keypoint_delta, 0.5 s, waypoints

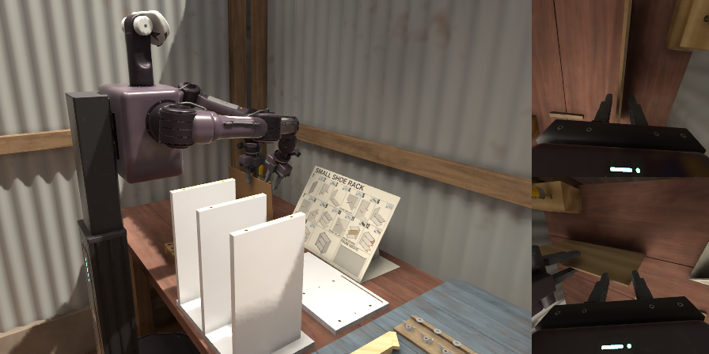R 26 543 1580, -30 91 29, 65 42 -63, 41. L -58 566 1686, -1 100 1, 81 0 58, 28. Base. Camera 711, 0 31 95, 100 -1 0

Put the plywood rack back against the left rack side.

R499504500505503497499499502 L499526500480500484525500517 B500500500
